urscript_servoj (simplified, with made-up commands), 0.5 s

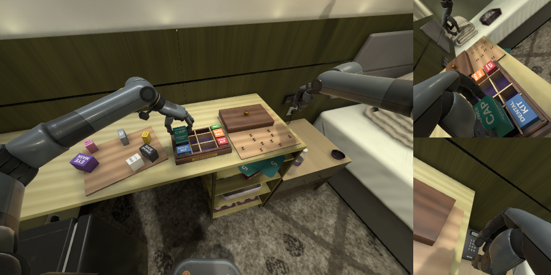R joints 86 71 -99 72 96 -38 21, 730 -419 141, -1 1 -100, 100 0 -1, 13, tips 17 32 124, 25 62 125, 6 62 124, -13 40 66. L joints 53 59 -46 103 94 -64 -27, 585 120 119, 0 0 -100, -29 96 0, 52, tips 17 -12 124, 27 -81 124, 6 -81 124, -14 -42 56. Torso joints 664. Base. Camera 130 1 559, 69 1 -73, 2 -100 0
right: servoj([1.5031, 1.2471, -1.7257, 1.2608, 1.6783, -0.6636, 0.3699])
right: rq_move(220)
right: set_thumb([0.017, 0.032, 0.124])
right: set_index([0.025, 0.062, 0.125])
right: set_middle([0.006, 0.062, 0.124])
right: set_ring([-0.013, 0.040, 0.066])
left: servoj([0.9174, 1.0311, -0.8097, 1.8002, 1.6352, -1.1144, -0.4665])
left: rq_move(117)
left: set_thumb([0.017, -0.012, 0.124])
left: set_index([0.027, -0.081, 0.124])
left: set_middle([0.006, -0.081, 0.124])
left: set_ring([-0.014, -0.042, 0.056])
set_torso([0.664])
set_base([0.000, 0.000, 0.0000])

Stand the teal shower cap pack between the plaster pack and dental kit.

right: set_ring([-0.013, 0.040, 0.067])
left: servoj([0.8876, 1.0125, -0.8389, 1.7941, 1.5876, -1.0816, -0.4978])
left: rq_move(156)
left: set_thumb([0.017, -0.020, 0.123])
left: set_index([0.027, -0.078, 0.124])
left: set_middle([0.006, -0.077, 0.124])
left: set_ring([-0.013, -0.042, 0.056])
set_base([0.000, 0.000, 0.0001])
